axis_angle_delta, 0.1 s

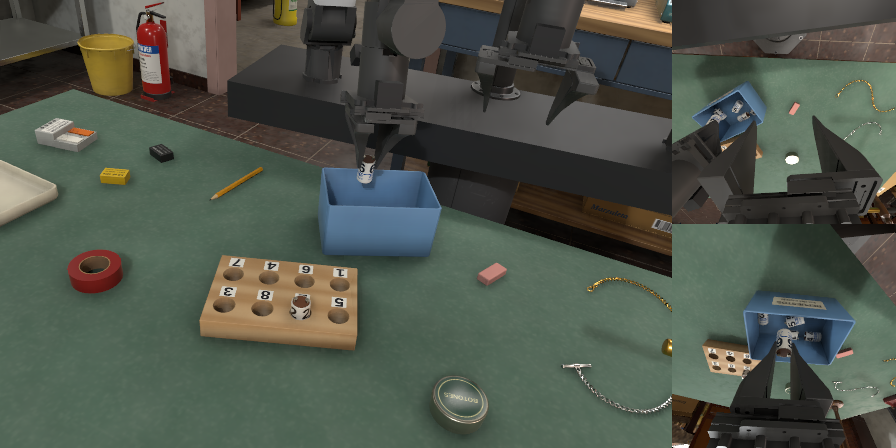R 316 -152 853, 20 9 -98, -38 93 0, 20. L 266 19 943, 6 0 -100, 1 100 0, 75. Camera 935 -43 1176, -80 -18 -57, -29 95 10

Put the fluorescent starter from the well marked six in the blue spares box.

right position: 0.1 -0.3 -2.1; rotation: -0.27 -0.94 -0.20 0.2; gripper: 1.5
